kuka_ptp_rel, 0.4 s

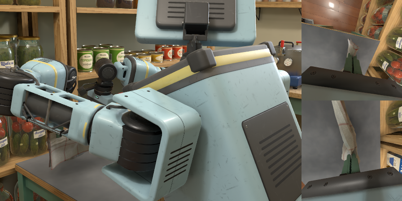R joints 116 22 -80 86 78 -94 -28, 588 -90 164, 19 1 -98, 98 1 19, 2. L joints 129 22 -99 86 -89 81 -27, 587 91 167, 19 -1 -98, 98 0 19, 2. Torso joints 395. Base. Camera -372 734 575, 63 -74 -25, -75 -66 3

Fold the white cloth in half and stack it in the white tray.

R: PTP_REL {A1 0.76, A2 -3.97, A3 0.02, A4 -10.96, A5 -2.65, A6 2.71, A7 -6.51}
R: GRIP(0.0)
L: PTP_REL {A1 -0.63, A2 -4.01, A3 -0.22, A4 -11.09, A5 -0.73, A6 -1.52, A7 -6.77}
L: GRIP(3.1)
